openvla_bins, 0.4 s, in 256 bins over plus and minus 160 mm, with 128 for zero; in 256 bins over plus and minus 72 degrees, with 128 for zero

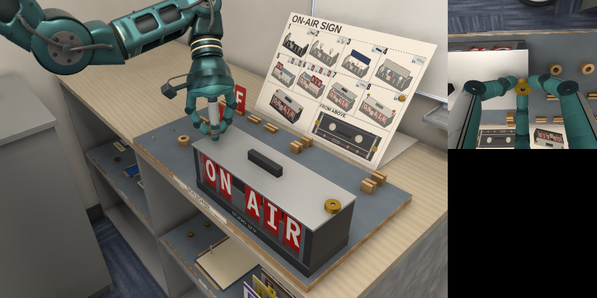R -21 -40 772, 6 82 57, -12 -56 82, 19, tips 0 -18 152, 15 9 151, -16 9 152. Base. Camera 555, -6 -82 -57

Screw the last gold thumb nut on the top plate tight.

128 128 128 127 112 117 38 128 120 131 136 133 132 120 133 132 128 128 128
